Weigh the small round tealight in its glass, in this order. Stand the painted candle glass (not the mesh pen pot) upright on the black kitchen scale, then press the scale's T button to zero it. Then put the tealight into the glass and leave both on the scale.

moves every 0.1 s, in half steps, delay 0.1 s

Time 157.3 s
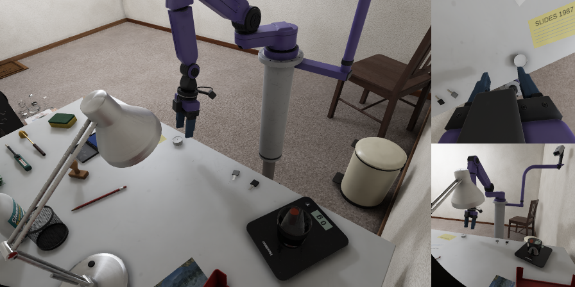C542 R458652433480597486451503587062e474530445

R466522536506520496500
R479520521504514498500
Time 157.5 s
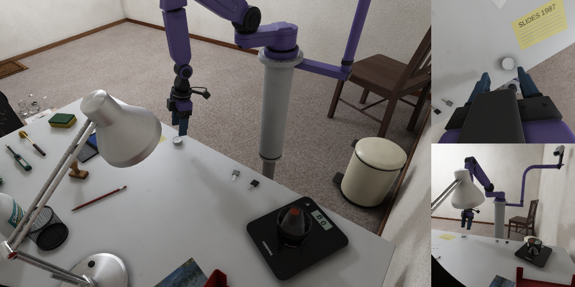C542 R454655437481598490459501591062e471532447

R491512510504508500500
R498504500
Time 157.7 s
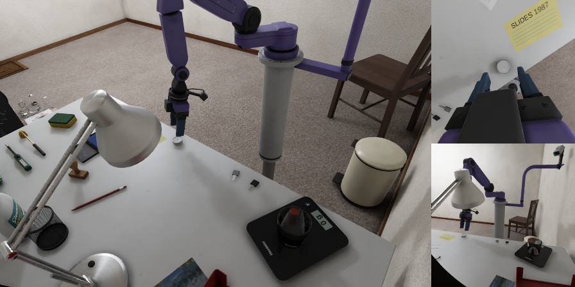C542 R453656439480598492462500592062e470533447

hold
R500500500
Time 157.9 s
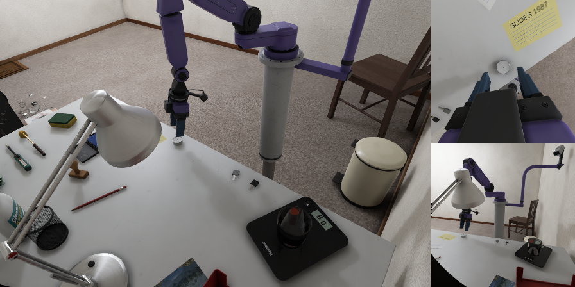C542 R453656439480598492462499592062e470534446

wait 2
R498510500
R496522498
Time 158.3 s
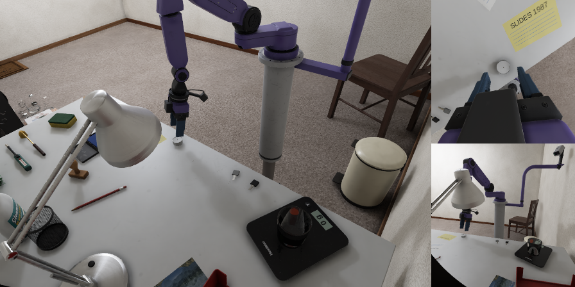C542 R453657439480598492462499592062e469534446

R494532498
R494538498
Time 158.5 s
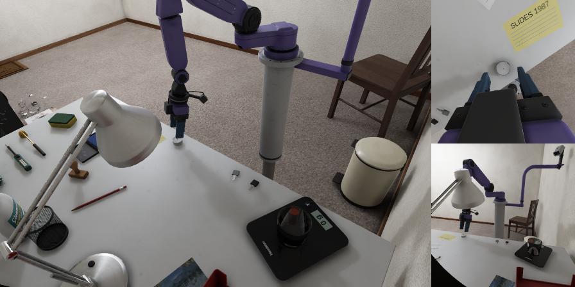C542 R452660438480598492462499592062e467538445

R496536500
R498530500
